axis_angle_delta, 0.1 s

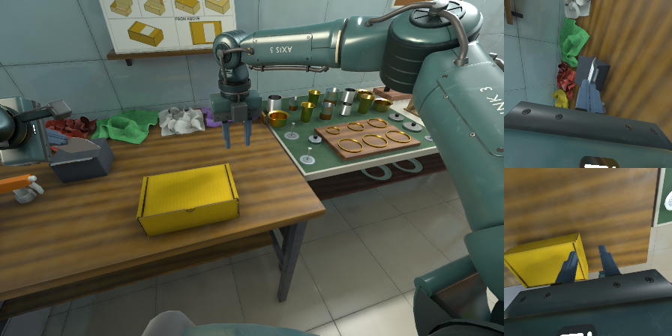R 558 -143 140, -1 1 -100, -5 -100 -1, 40. L 623 241 186, 77 -4 -63, -63 2 -77, 0. Base. Camera 109 -28 439, 72 -25 -64, -33 -95 0

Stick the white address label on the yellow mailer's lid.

right position: 0.0 0.0 0.0
left position: -2.1 -4.8 0.3; rotation: 0.36 -0.73 -0.58 0.9
base: 0.0 0.0 0.0
